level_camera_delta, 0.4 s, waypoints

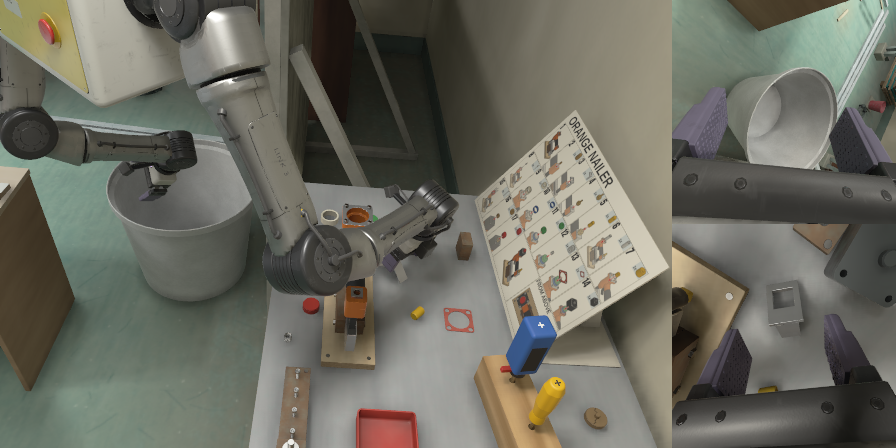R 201 823 820, -17 96 20, 76 0 65, 67. L -417 904 1119, -65 72 25, -31 -54 78, 94. Base. Camera 891, 5 67 74, 100 -8 0

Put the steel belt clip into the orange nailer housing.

R500506501500500500500 L500500500 B500500500
